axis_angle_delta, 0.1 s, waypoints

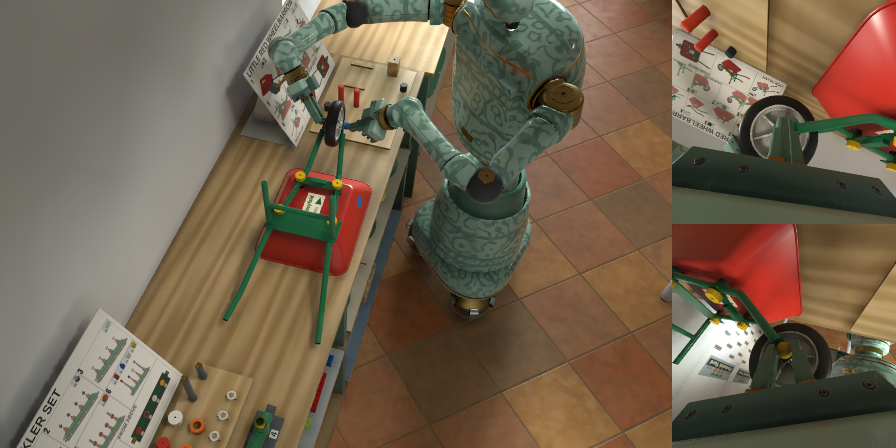R 588 -157 1014, -18 71 -68, -59 -63 -50, 20. L 514 -81 1009, 43 -64 -64, 66 70 -26, 0. Base. Camera 1188 1108 2391, -27 -53 -80, -89 46 0

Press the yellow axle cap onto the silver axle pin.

right position: 0.2 -0.1 0.0; rotation: -0.04 -0.12 -0.99 0.3; gripper: 0.0
left position: -0.5 0.4 -0.1; rotation: 0.16 -0.15 -0.98 0.6
base: 0.0 0.0 0.0
